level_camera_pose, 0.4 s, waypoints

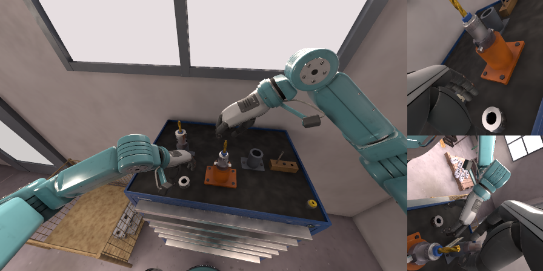R 68 256 293, -14 94 32, -97 -6 -24, 17, tips 15 25 125, 15 69 126, 6 44 70. L -71 419 265, 0 100 0, -61 -1 -79, 68, tips 15 -5 124, 21 -88 126, 4 -88 125. Base. Camera 480, 0 66 75, 100 0 0
R517564323486594532403494476017t500500500i500500500m500500500 L482605316500600500439499421068t500500500i500500500m500500500 B500500500

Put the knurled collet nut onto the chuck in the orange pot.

R517563323486594532403494476017m500500503 L482605316500600500439499421065t500497500i500502500m500503500
